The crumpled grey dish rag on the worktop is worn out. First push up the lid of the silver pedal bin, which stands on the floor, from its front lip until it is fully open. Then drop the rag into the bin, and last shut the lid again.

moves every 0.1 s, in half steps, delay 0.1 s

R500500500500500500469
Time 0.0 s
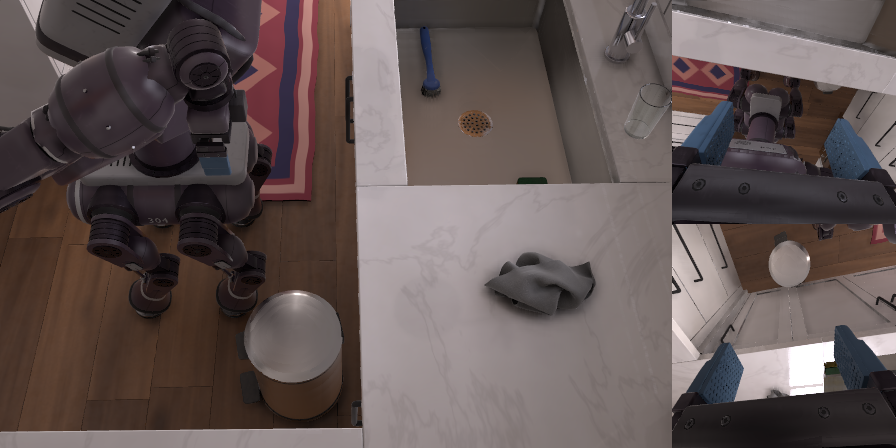C558 R459700407500600499499501600094e383690387 L522695509500600501501501400094e523675591

R506520493502506501500e508518486
R517552484504514501500e519548466
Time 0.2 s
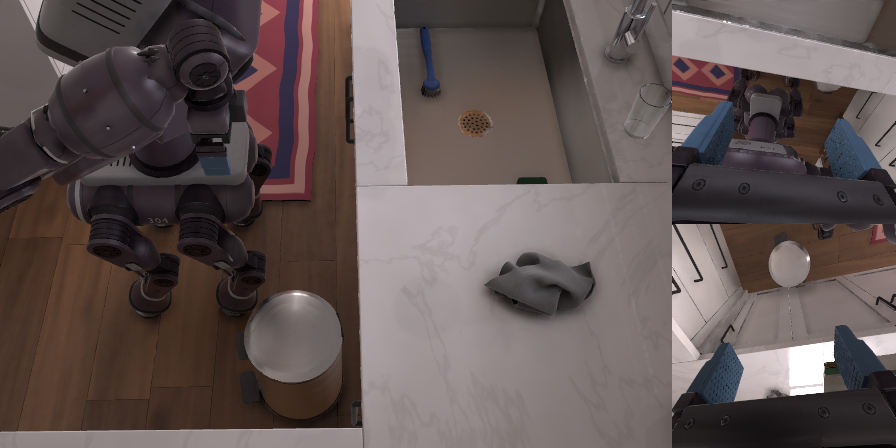C558 R459701406500600500501500600094e384692386 L522695509500600501501501400094e523675591

R526580474504522501500e525568457
R531592472504526501500
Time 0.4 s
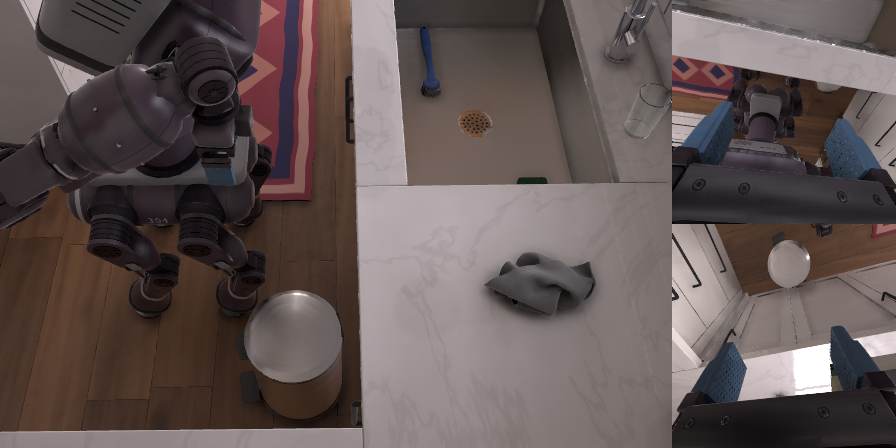C558 R461708404499600501506499600080e385695383 L522696509500600501501501400094e523675591

R533594474504528499500
R533596474504528499500
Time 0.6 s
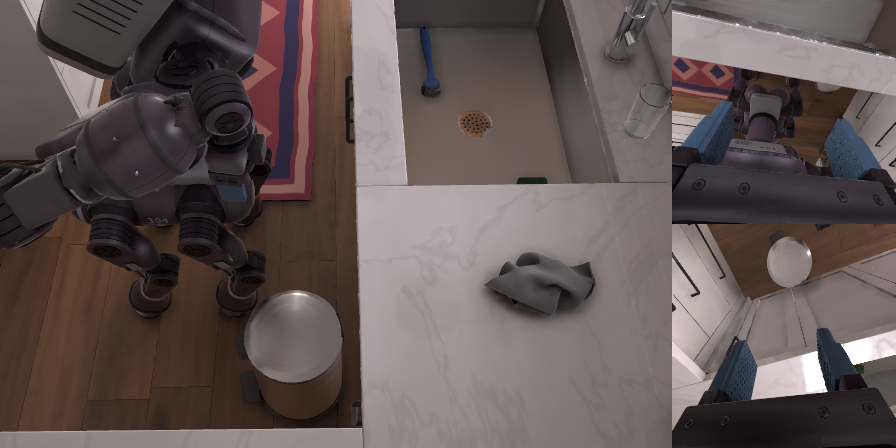C558 R466721401500600503519497598063e387703380 L522695509500600501501501400094e523675591

R533598472505528497500e497516495
R534600470505530497500e503534488
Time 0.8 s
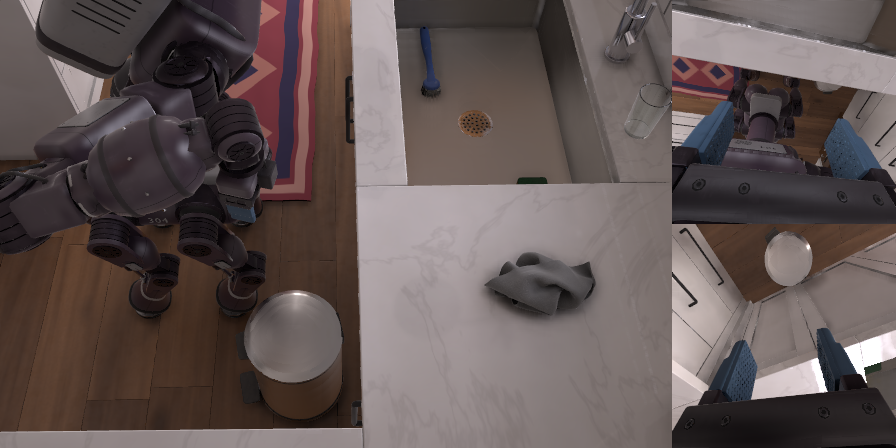C558 R468729398500600505527495596063e387704379 L522695509500600501501501400094e523675591

R531598474505530497500e509548484
R532598476506530495500
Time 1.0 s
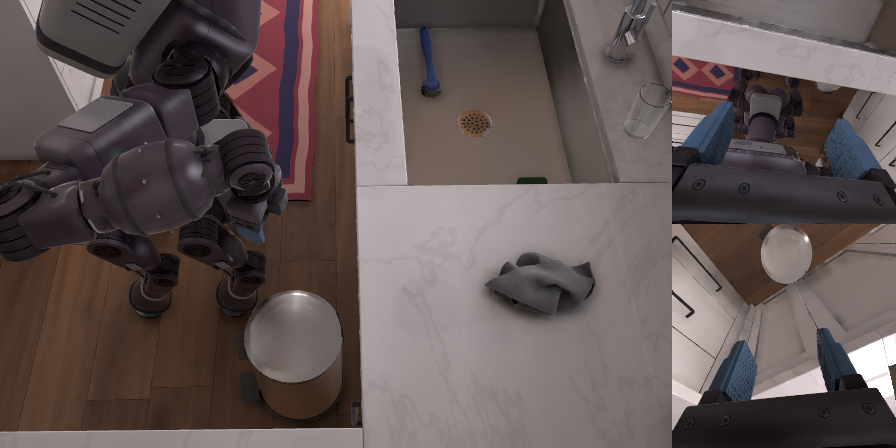C558 R473742395502600508540492591063e388710377 L522695509500600501501501400094e523675591

R530600478504532493500
R525600480502532492500
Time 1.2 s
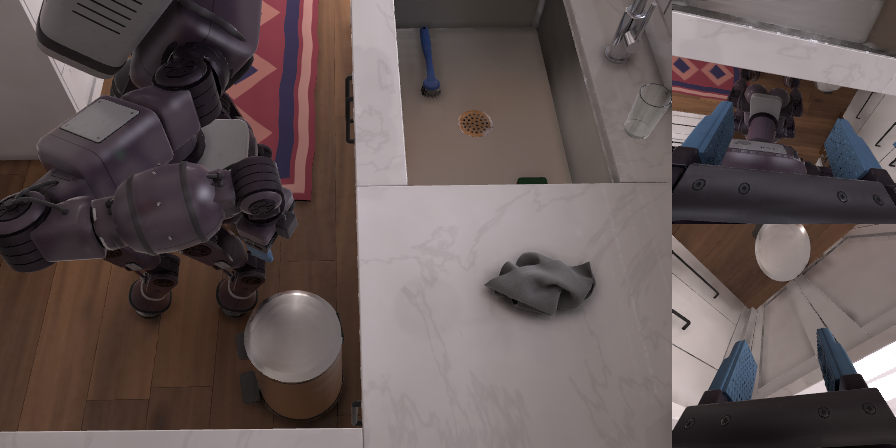C558 R476753392505599509551490586063e388714376 L522696509500600501501501400094e523675591

R520602483503532490500e499522498
R515606486503532488500e491526502
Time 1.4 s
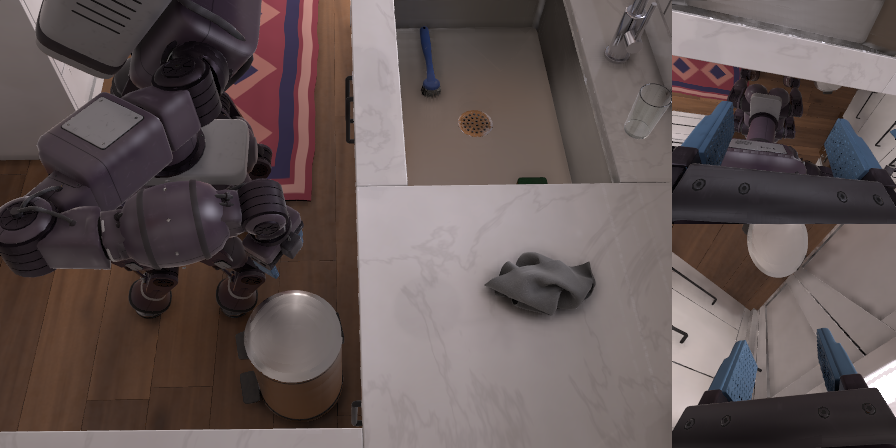C558 R479765391509599509560487579063e389716376 L522695509500600501501501400094e523675591

R507606490504534487500e484536506
R497604495505534485500e476546512
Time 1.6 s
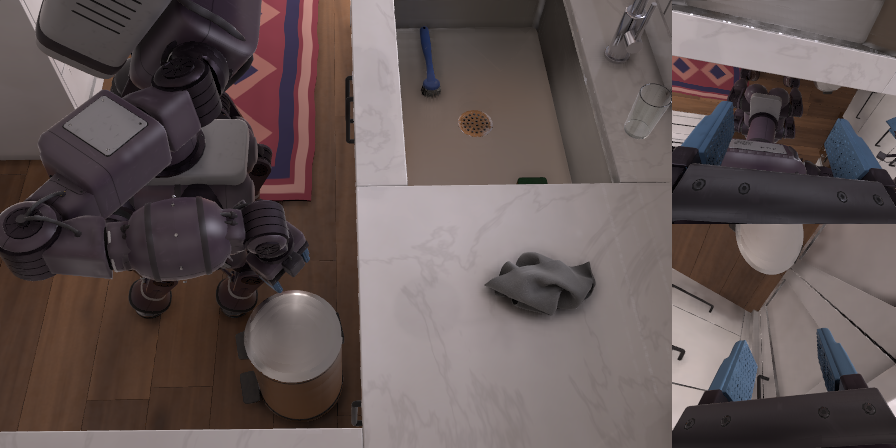C558 R480774390513599509566484573063e388718376 L522696509500600501501501400094e523675591

R487602500505532483500e465552521
R477600506504530480500e458542529
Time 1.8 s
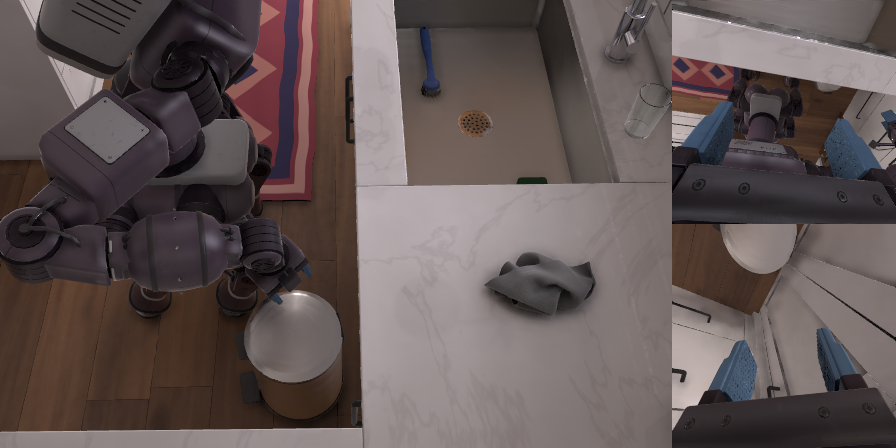C558 R479785389520597509574479564063e386723377 L522695509500600501501501400094e523675591

R470598510504528480500e449546539
R461594513504526480500e438562555
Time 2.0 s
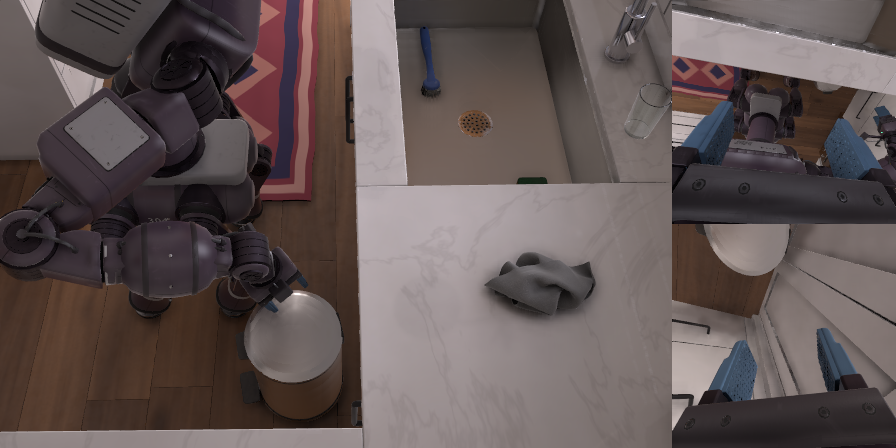C558 R476799391530595508579470553063e379730382 L522696509500600501501501400094e523675591

R454588515504526478500
R448584520506524479500
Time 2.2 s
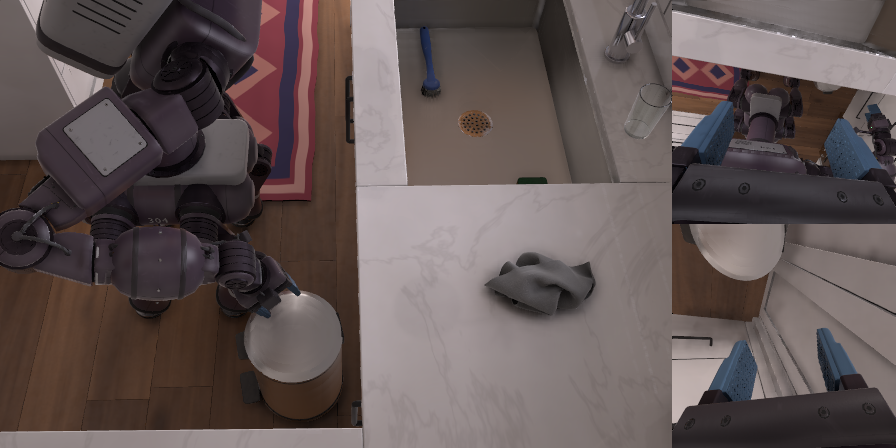C558 R472807392536593506581465547063e375734385 L522696509500600501501501400094e523675591

R444584521506520481500
R441582522506520481500
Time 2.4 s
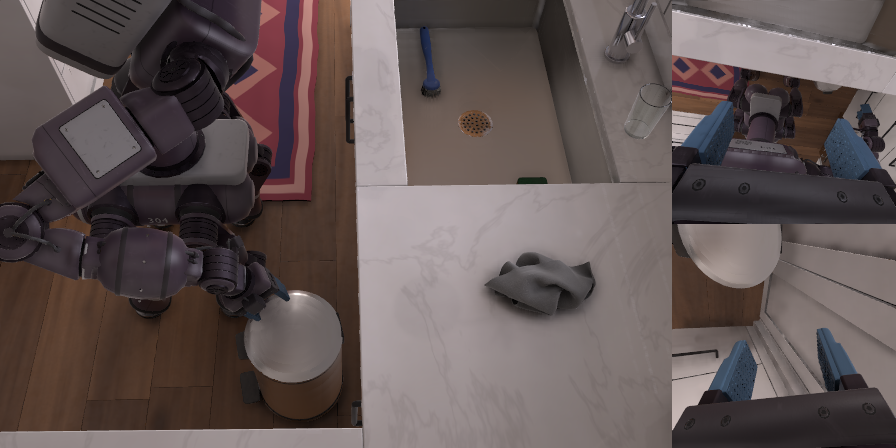C558 R465819395546589505582456537063e363745399 L522695509500600501501501400094e523675591

R437578523506518481500
R434574524504518480500
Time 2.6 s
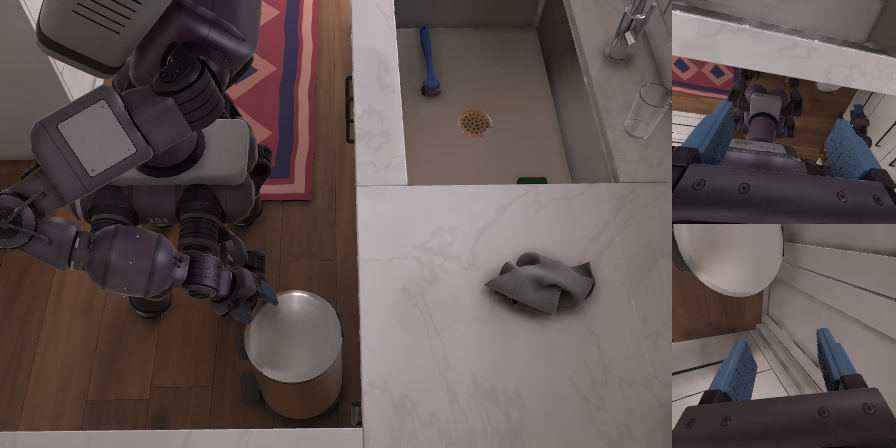C558 R460825397551586504581450532063e360748405 L522696509500600501501501400094e523675591

R431574523505516483500
R432574526505516483500
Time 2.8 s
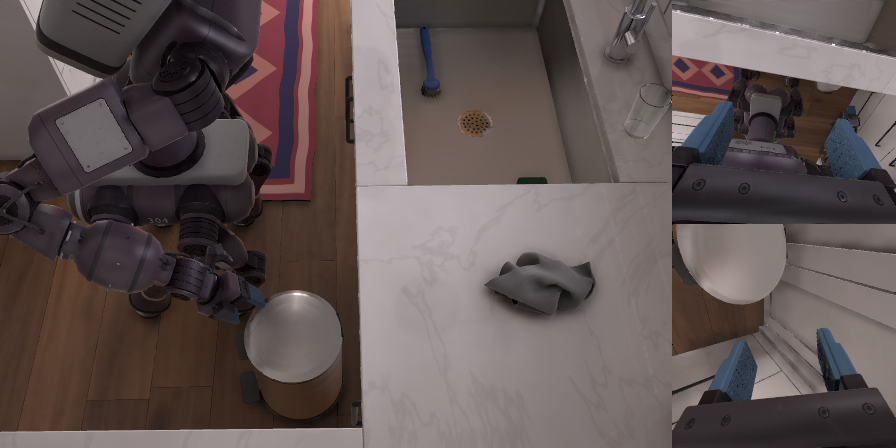C558 R452834400558582502579444526063e355750414 L522695509500600501501501400094e523675591

R437570523505514483500
R439564522505512483500
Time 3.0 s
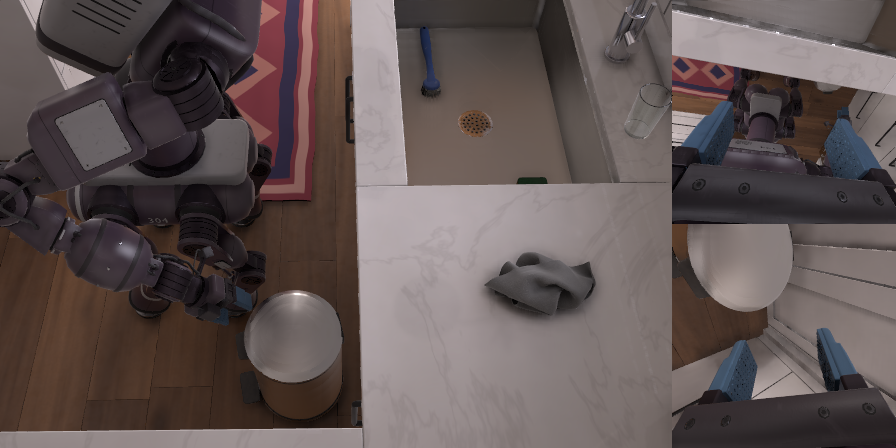C558 R445842403563578500576438520063e353749418 L522696509500600501501501400094e523675591

R439562517506512485500e552464396
R434564518506514485500e554498418
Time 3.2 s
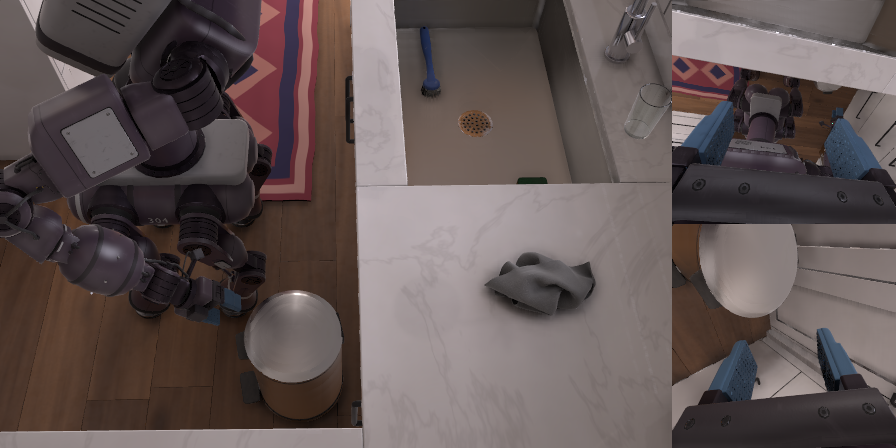C558 R439849405568574499573433516063e356745410 L522695509500600501501501400094e523675591

R432566526507512483500e544530450
R432572526506512481500e528554483
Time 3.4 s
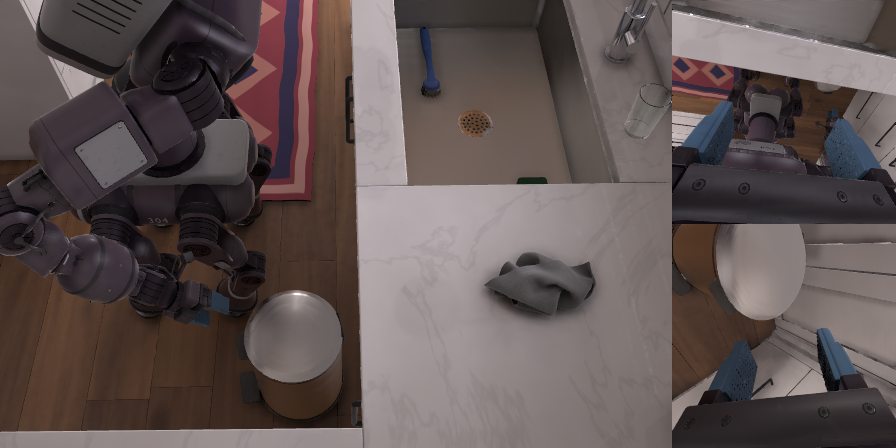C558 R431856407572569497569429511063e362744401 L522695509500600501501501400094e523675591

R434576526508512481500e517570507
R443576525508512481500
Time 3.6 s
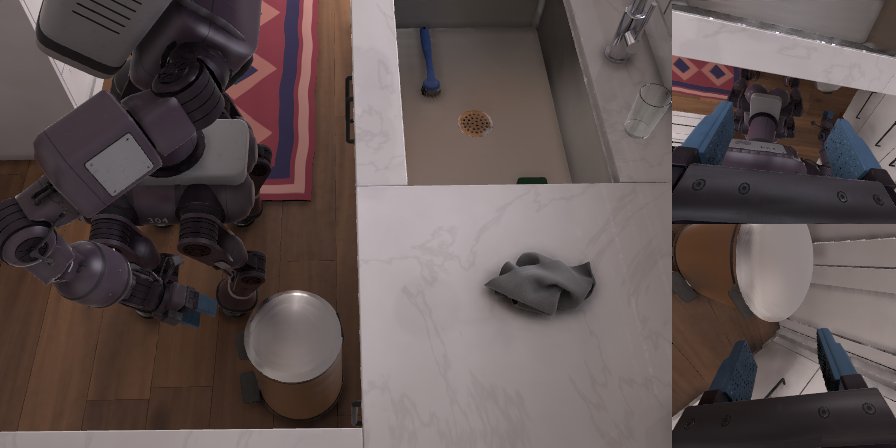C558 R424864410577564496564423506063e365749399 L522696509500600501501501400094e523675591

R449576523508510481500
R474568517507508483500
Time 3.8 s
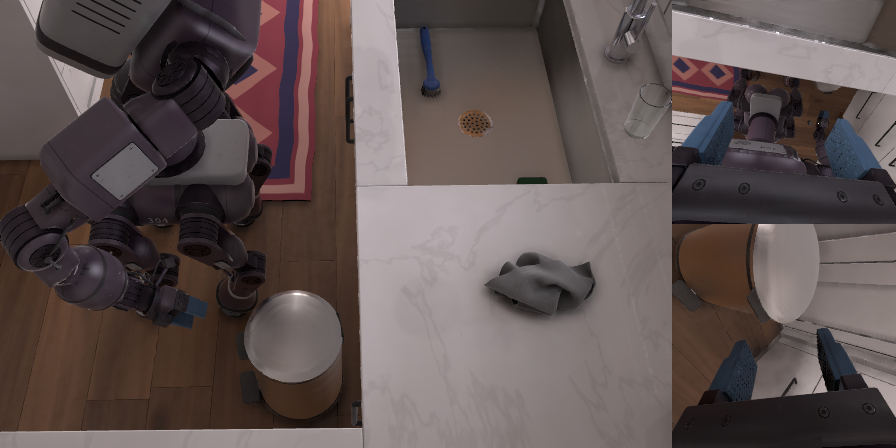C558 R417872413581558494559419501063e366758401 L522695509500600501501501400094e523675591

R495554509505508489500
R503528503504504495500
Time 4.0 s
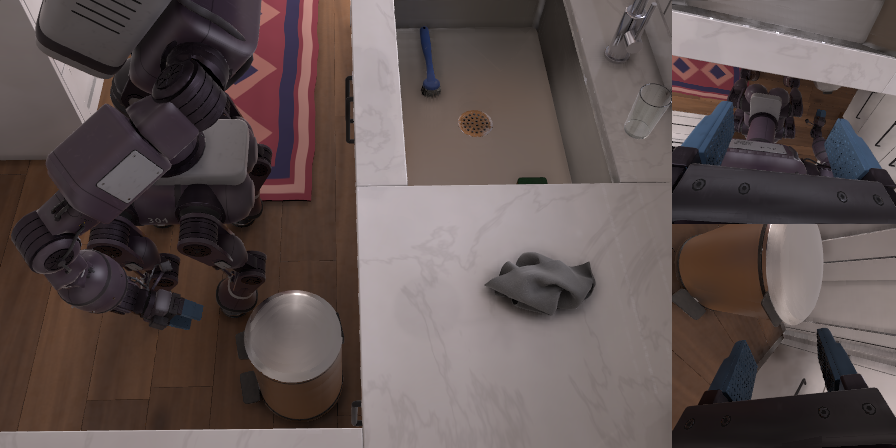C558 R416881415585553493553415496063e369770405 L522696509500600501501501400094e523675591

R502508501
hold
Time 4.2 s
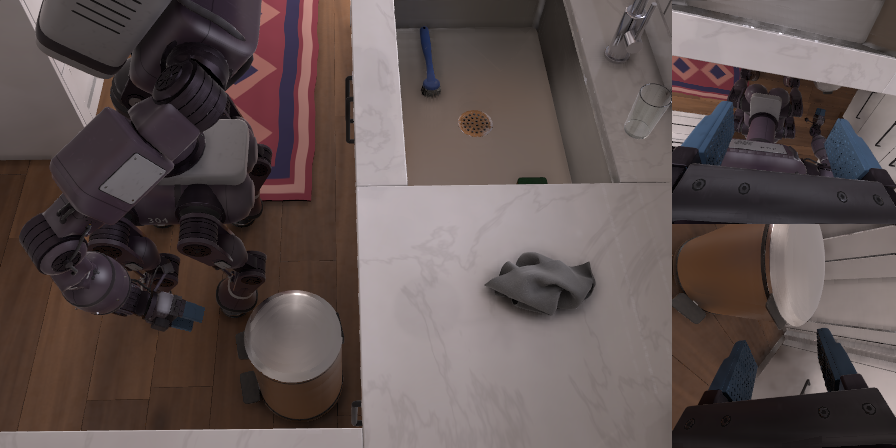C558 R416882415585552493552415495063e370771406 L522695509500600501501501400094e523675591

hold
R528520492
R555542483498502499500
